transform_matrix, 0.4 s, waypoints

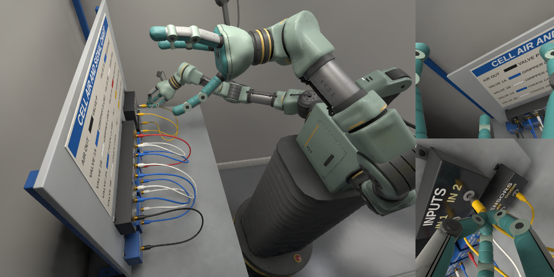R 728 -445 1071, 77 0 -64, -64 0 -77, 0, tips 0 -1 146, 5 6 148, -5 6 149. L 655 40 1535, 98 0 -17, 0 -100 0, 142, tips 0 82 147, 71 -41 147, -71 -41 147. Base. Camera 675 392 1732, -20 -64 -74, -97 21 8
right matrix: 0.000 -0.644 0.765 0.728 -1.000 -0.003 -0.002 -0.445 0.003 -0.765 -0.644 1.071; gripper: 0.000; thumb: 0.000 -0.001 0.146; index: 0.005 0.006 0.148; middle: -0.005 0.006 0.149
left matrix: 0.174 0.000 0.985 0.655 -0.004 -1.000 0.001 0.040 0.985 -0.004 -0.174 1.535; gripper: 0.142; thumb: 0.000 0.082 0.147; index: 0.071 -0.041 0.147; middle: -0.071 -0.041 0.147
base: 0.000 0.000 0.000

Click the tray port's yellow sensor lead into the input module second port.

right matrix: -0.001 -0.637 0.771 0.735 -1.000 0.002 0.000 -0.444 -0.001 -0.771 -0.637 1.073; gripper: 0.065; thumb: 0.000 0.034 0.115; index: -0.038 -0.022 0.095; middle: 0.039 -0.022 0.094
left matrix: 0.181 0.000 0.984 0.655 -0.003 -1.000 0.001 0.040 0.984 -0.003 -0.181 1.535
base: 0.001 0.000 0.000
